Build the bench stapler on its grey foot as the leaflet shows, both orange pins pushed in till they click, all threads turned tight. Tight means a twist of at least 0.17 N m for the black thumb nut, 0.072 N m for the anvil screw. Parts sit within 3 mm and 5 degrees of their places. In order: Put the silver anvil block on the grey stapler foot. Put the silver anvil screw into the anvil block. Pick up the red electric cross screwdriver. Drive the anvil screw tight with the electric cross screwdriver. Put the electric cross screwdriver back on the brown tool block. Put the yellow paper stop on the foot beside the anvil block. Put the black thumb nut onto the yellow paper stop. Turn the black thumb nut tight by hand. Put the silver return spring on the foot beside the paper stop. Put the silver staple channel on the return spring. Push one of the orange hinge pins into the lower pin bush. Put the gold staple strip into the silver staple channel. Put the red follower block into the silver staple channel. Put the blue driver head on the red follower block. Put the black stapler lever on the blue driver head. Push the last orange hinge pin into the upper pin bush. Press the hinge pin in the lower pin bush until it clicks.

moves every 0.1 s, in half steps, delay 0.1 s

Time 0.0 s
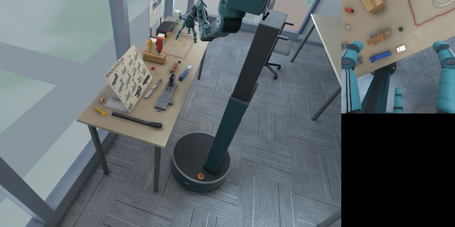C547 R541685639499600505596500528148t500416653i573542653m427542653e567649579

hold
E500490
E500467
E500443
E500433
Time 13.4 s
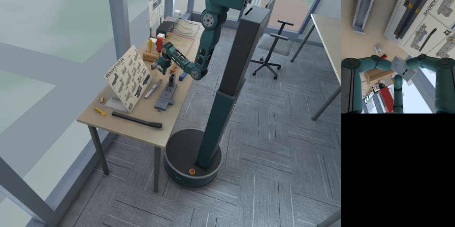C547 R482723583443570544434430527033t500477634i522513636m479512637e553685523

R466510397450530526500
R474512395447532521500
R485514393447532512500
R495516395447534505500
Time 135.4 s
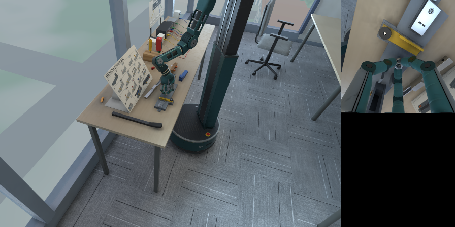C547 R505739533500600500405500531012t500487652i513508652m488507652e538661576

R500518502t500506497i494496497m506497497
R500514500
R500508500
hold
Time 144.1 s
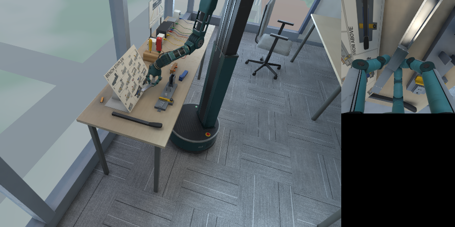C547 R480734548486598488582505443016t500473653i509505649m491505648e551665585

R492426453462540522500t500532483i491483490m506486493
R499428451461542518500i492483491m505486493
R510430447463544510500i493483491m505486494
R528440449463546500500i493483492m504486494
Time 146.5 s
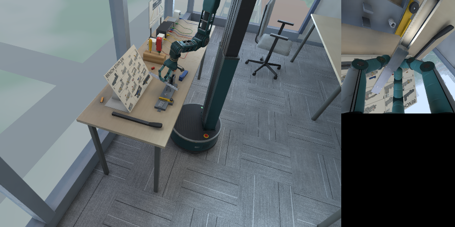C547 R497716541456582463467447422016t500473653i509505649m491505648e562667594

Ri495483493m501485496 B491501440
Ri495483493m501485495 B492500449
Ri495483493m501485495 B494500461
R500498498i495483493m501485495 B496500475
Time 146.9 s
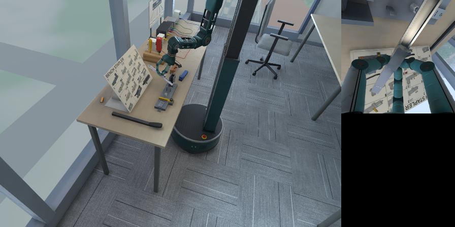C547 R492716557450582471454447429016t500473653i509505649m491505648e566667599

Ri495483493m501485496
Ri495483493m501485496
R500500498i495483493m501485496
Ri495483493m501485495
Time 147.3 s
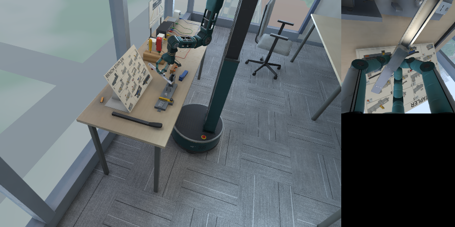C547 R491716560449582473452447430016t500473653i509505649m491505648e567667599

Ri495483493m501485495
R502498502i495483493m501485495
Ri495483493m501485496
Ri495483493m501485496
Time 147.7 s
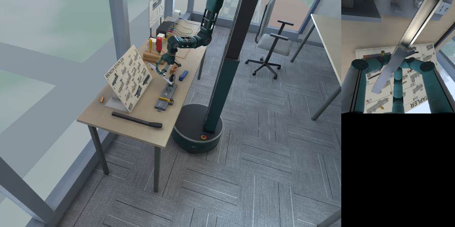C547 R491716560449582473452447430016t500473653i509505649m491505648e567667599

Ri495483493m501485496
Ri495483493m501485495
R499500496498502498500i495483493m501485495
R490506482487512497500i495483493m501485495
R478512464476522493500i495483493m501485496
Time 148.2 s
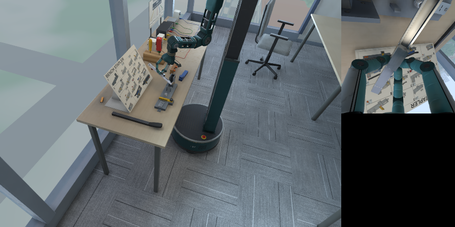C547 R491716559450582472450446432016t500473653i509505649m491505648e566666599

R470518437470532484500i495483493m501485496
R472522416472542473500i495483493m501485496
R481520402478546466500i495483493m501485495
R497516402488544462500i495483493m501485495
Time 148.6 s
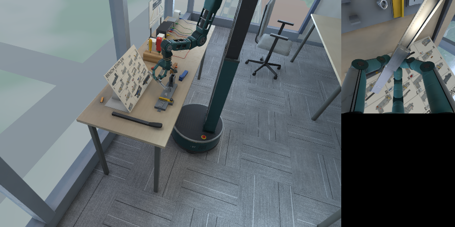C547 R485721544453583469427444460016t500473653i509505649m491505648e556664593

R516512423497544458500i495483493m501485495
R528510449503544456500i495483493m501485496
R536512476505544458500i495483493m501485496
R538516496510546459500i495483493m501485496
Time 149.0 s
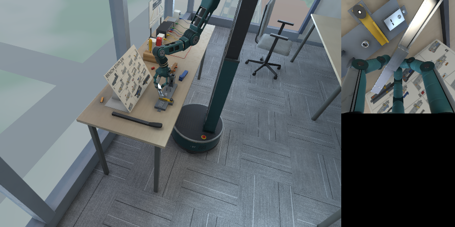C547 R489725529472594481405470491016t500473653i509505649m491505648e541657579

R541522510514546460500i495483493m501485495
R538526516515544464500i495483493m501485495
R532532518514536470500i495483493m501485495
R525530513510526479500i495483493m501485495
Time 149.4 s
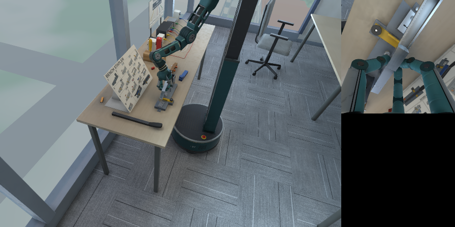C547 R499731531496600497403497523016t500473653i509505649m491505648e535651575

R514516507506514489500i495483493m501485496
Ri495483493m501485496
Ri495483493m501485496
Ri495483493m501485495
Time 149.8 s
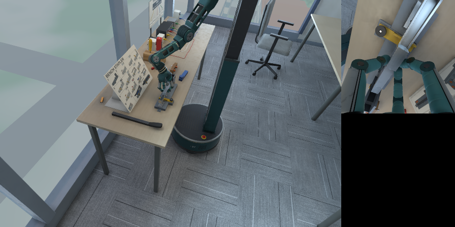C547 R501734533504600501405503532016t500473653i509505649m491505648e531648573

R500500500i495483493m501485495
R500504500500500502500i495483493m501485495
R502508498i495483493m501485496
R502510500500500502500i495483493m501485496
R500510500i495483493m501485496
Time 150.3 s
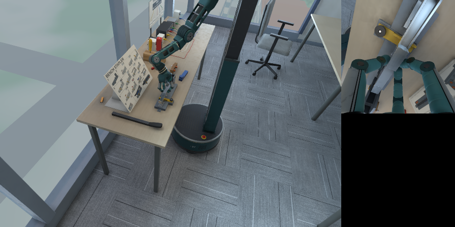C547 R501735533503600501405502532016t500473653i509505649m491505648e531648573

Ri495483493m501485495
Ri495483493m501485495
R500498500i495483493m501485495
Ri495483493m501485495
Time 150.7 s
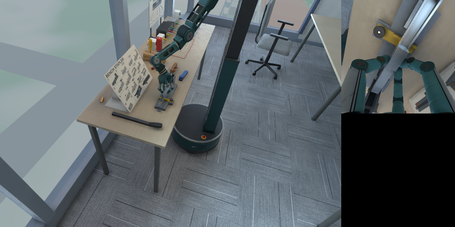C547 R501737533502600501405502532016t500473653i509505649m491505648e530648572

Ri495483493m501485496
R500500500i495483493m501485496
Ri495483493m501485496
R500500502i495483493m501485495
R501500506i495483493m501485495
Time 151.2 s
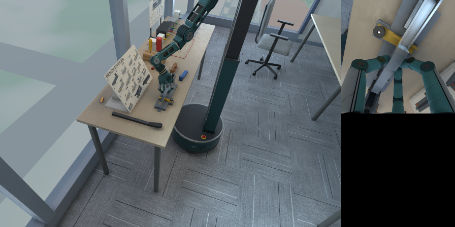C547 R501737533502600501405502532016t500473653i509505649m491505648e530647572

R502500508i495483493m501485495
R502498508i495483493m501485496
Ri495483493m501485496
Ri495483493m501485496
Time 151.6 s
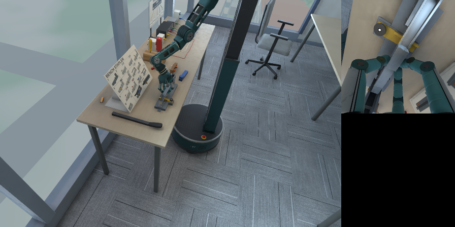C547 R502737534502600501405502532016t500473653i509505649m491505648e531649573

Ri495483493m501485495
Ri495483493m501485495
R502500502i495483493m501485495
R504500509i495483493m501485495
R505500515i495483493m501485496
R506500519i495483493m501485496
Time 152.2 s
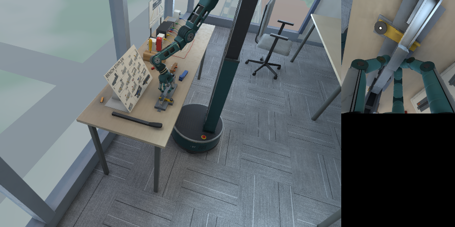C547 R502738535502600501405502532016t500473653i509505649m491505648e532650574

R506500519i495483493m501485496
R506500519i495483493m501485495
R506502519i495483493m501485495
R505504513i495483493m501485495
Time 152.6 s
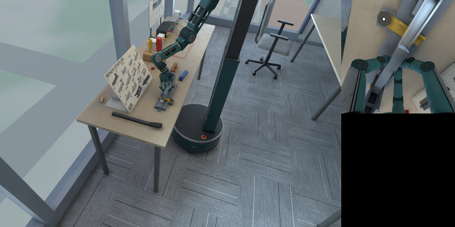C547 R504738540502600501405502532016t500473653i509505649m491505648e535653578

R504506509i495483493m501485495
Ri495483493m501485496
R500500502i495483493m501485496
Ri495483493m501485496
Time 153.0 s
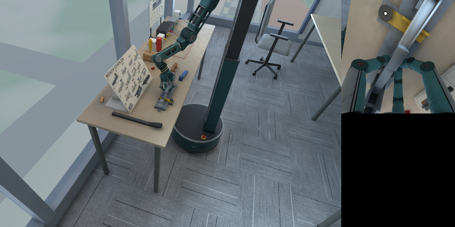C547 R504739541502600501405502532016t500473653i509505649m490505648e536654580

R500500500i495483493m501485496
Ri495483493m501485496
R500502500t500524489i495489495m501490497
R502502500t500507498i499496499m500497500
Rt500499500i501500500m499500500
R506502499t500499500i501501500m499501500
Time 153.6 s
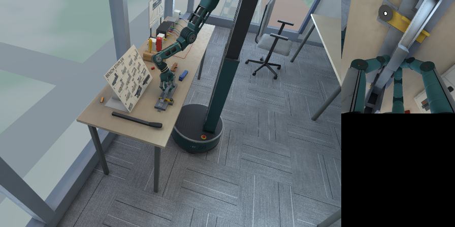C547 R504739541502600501405502532017t500472653i509505649m490506648e536654579

R506502499t500499500i502501500m498501500
R508502498t500498499i503502500m497502500
Rt500495499i509505501m491505502
Ri515509502m486508503
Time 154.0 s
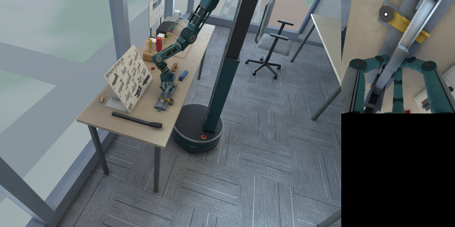C547 R504739541502600501405501532022t500469653i512507649m488507648e537655580

Rt500499500i517510503m484509504
Rt500503500i511506502m484509504
Rt500504500i503502502m484509505
Rt500503500m484509505
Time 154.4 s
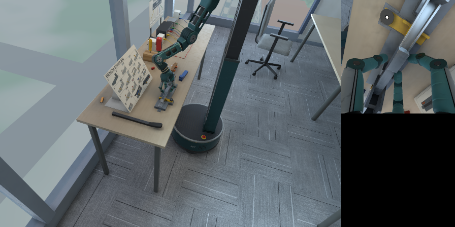C547 R505739540502600501405501531042t500468652i528516652m480512649e537655579

Rm484509505
R506500509t500503500i498499500m493504504
R506482509t500505500i495497500m499500502
R502462510498504502500m503498500
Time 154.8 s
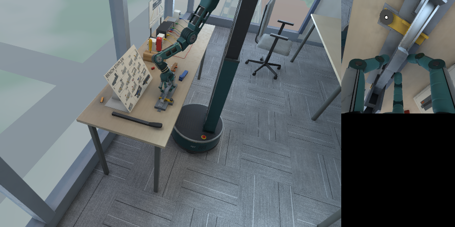C547 R505738540502600501405501531044t500471652i526515653m473516653e537655579

R481448518491516514500t500505500i495497500m506496499
R463448528483528526500t500499500i496498500m506497499
R455462536476536532500t500498500i497498500
R450478543472542533500t500503499i497498499m503498499
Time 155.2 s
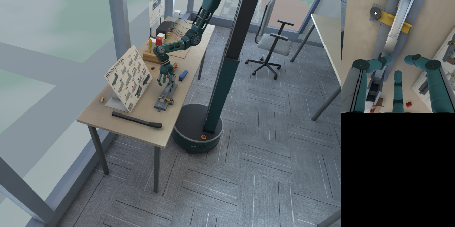C547 R499727545488599493411493545032t500475652i520512653m479512652e546660588

R449488550470544531500t500510497i491495495m508496496
R453490557470544531500t500504500i499500500m501499500
R462492570471546529500t500503499i494497498m506497498
R471496582472548522500t500497502i504502503m497502503
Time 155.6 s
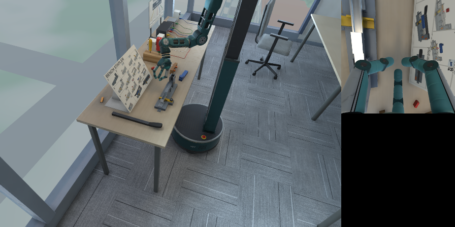C547 R488724556462590480433488574021t500480651i516509651m483510651e559666599

R479504592475552516500
R486512599480554510500m497502502
R488520597482556504500
R485524591482554500500
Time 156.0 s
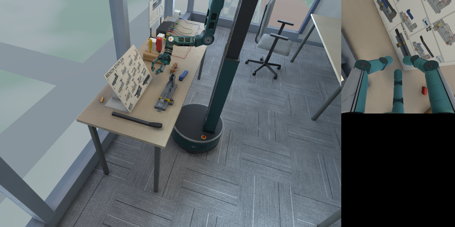C547 R483725577445582482468499595026t500478653i518510653m481511653e573667604

R484518577487546499500
R486512560493536497500
R493506532495520497500
R498502511
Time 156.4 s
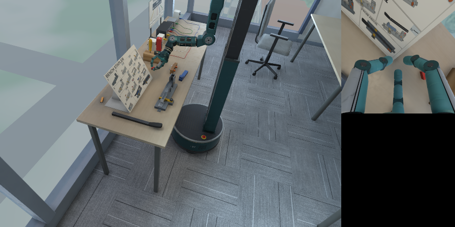C547 R480729592443582492499508600027t500478653i518511653m481511653e576667604

hold
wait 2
B499500500
B493500497
B482500491
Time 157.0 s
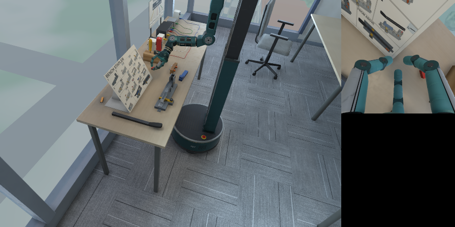C547 R480729593443582493500509600027t500478653i518511653m481511653e576667604

B469501483
B457501476
R510494500500502502500 B448501473
B442502470
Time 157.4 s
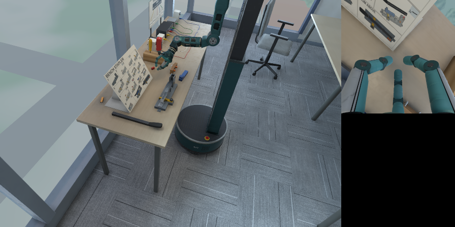C547 R491729595443582495504509600027t500478653i518511653m481511653e588667602

B439502467
B438502469
B441502471
B447502473
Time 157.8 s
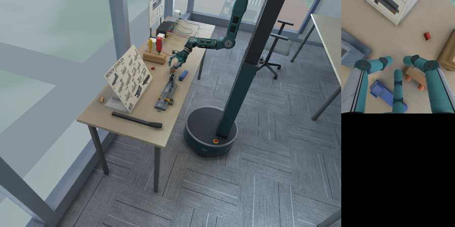C547 R518729597442582501514509599027t500478653i518511653m481511653e614667595

B455501478
B466501484
R494504501 B478501490
B491500497
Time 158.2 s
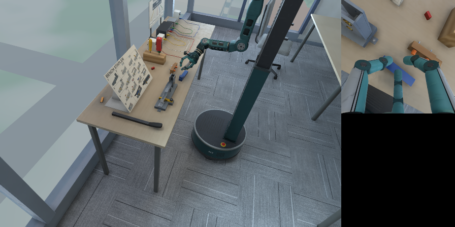C547 R538728597442582505521509597027t500478653i518511653m481511653e633667588

hold
R495502502
hold
hold
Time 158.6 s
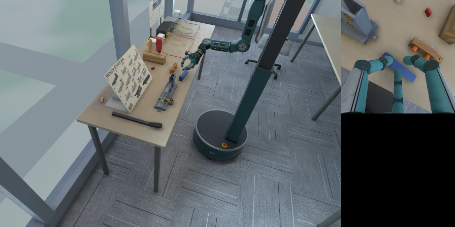C547 R539729597443582506522509597027t500478653i518511653m481511653e635667587

hold
R498504519495510489500
R489512543491520476500
R481518564488530468500
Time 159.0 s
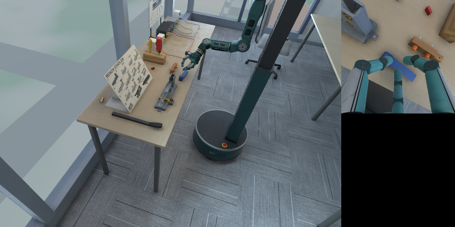C547 R539729598446584506525509596027t500478653i518511653m481511653e634667588

R476522577485540467500
R477526581484548483500
R481528575486550502500
R486528557492540512500
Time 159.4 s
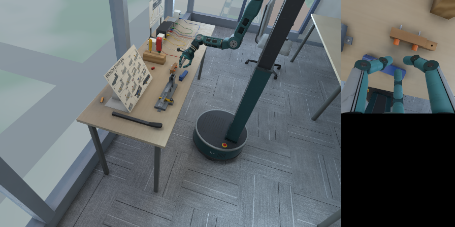C547 R535734614465593508553512584027t500478653i518511653m481511653e621666594

R490528540496528515500
R494518520501516511500
R498506505502506504500
hold
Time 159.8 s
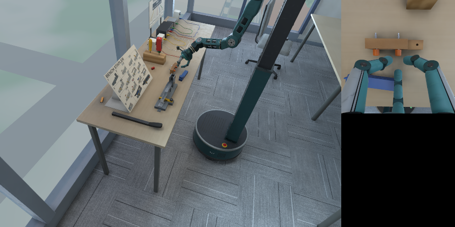C547 R532740624460591512569521569027t500478653i518511653m481511653e619665597

hold
hold
R495510502500498500500
R486520504
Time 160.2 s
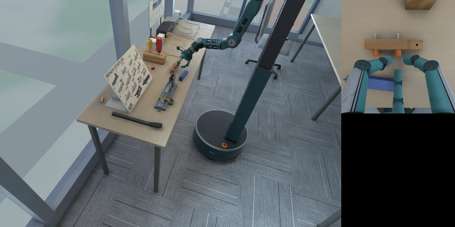C547 R532740624460591513569521569027t500478653i518511653m481511653e620666596

R486522504
R488522503
R492520502
R492516502
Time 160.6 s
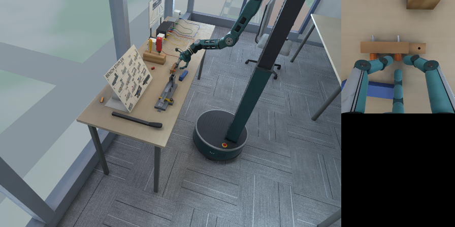C547 R530744624460591512569521569027t500478653i518511653m481511653e615664599

R496510500
hold
hold
Rt500503500i497498500m503498500
Rt500505500i495497500m505497500
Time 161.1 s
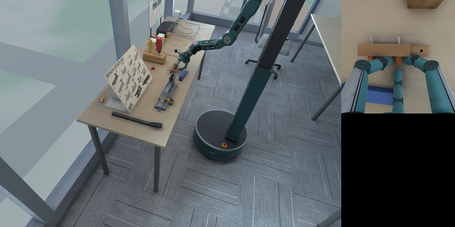C547 R528747625460591513569521569027t500478653i518511653m481511653e612663601

Rt500505500
Ri498499500m502499500
Rt500506497i492496496m507496496
Rt500511495i486492492m513493493
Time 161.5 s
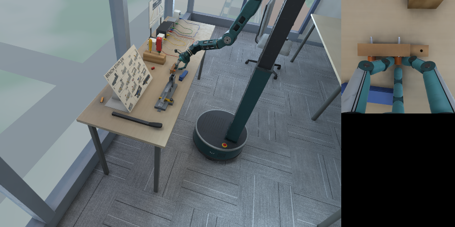C547 R528747625460591513569521569018t500483653i515509653m486508653e612663601

Rt500513494i483490490m515491491
R504502500t500511495i485491491m510494494
R510502498i485491491m505497497
R517500494i486492492m502499499
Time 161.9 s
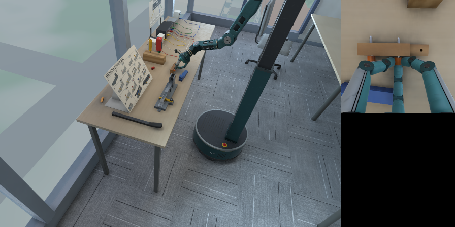C547 R529747625460591513569521569006t500484652i513507652m497502646e612664601

R523500492t500510496i487492493m501499500
R529502491t500509496i487492493
R533502490i488493494m501500500
R533502490t500508496i489493494
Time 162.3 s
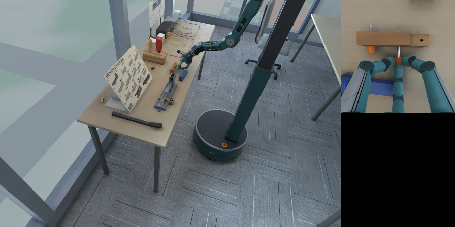C547 R535747623460591512569521569007t500484652i513507652m496502647e618665598

R529502491i490493494m499500500
R516502497t500507497i491494495m498501501
Rt500506497i491494495
R500500500i492494495
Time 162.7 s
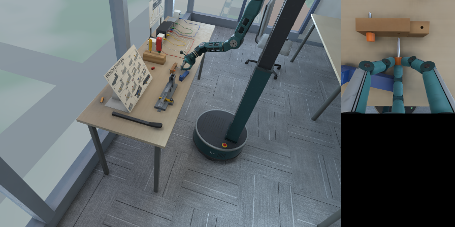C547 R540747621460591513569521569007t500484652i513508652m496502647e623666595

Ri492494496
Ri492494496
R501498497t500507497i491494495
R501480488i491493495m499500500
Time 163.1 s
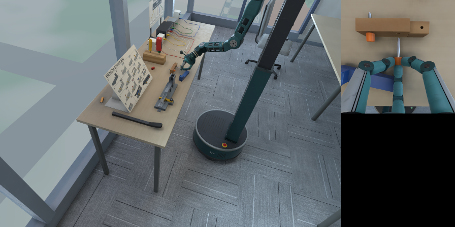C547 R540747621460591513569521569008t500484652i513508652m495503648e623666595

R504460476499498503500i491493495
R509448456499494503500i491493495
R512444435498492501500i491493495m501500500
R513448422497492499500t500508497i491493495
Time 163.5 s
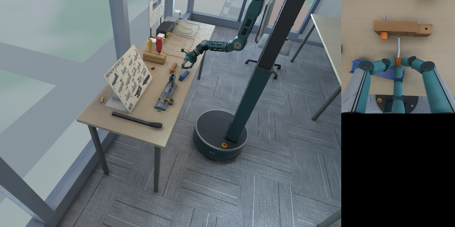C547 R541738614459590511567522571008t500484652i513508652m495503648e629667591

R514462415495490498500i491493495
R514480410494492496500i491493495
R515496407496494495500t500507497i491493495
R516510405t500506497i492494496m499500500
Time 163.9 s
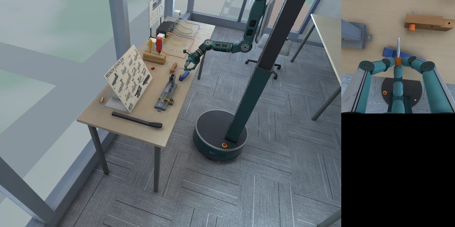C547 R544731595460592506563522574008t500484652i513508652m495503648e639667586

R512518406500500500500i493494496m499501501
R500518408501504502500t500505497i494495496m498501501
R484516408500506500500i494495496
R466512412502506499500i494495496
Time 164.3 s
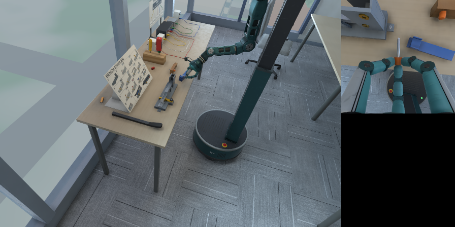C547 R545735574461592507564521574009t500484652i513508652m494503649e643666589

R455512420502506499500t500507497i491493495m502499499
R459520439500506500500t500509496i489492494m504498497
R472528462500504500500t500510496i488491494m505497497
R488518483i488492494
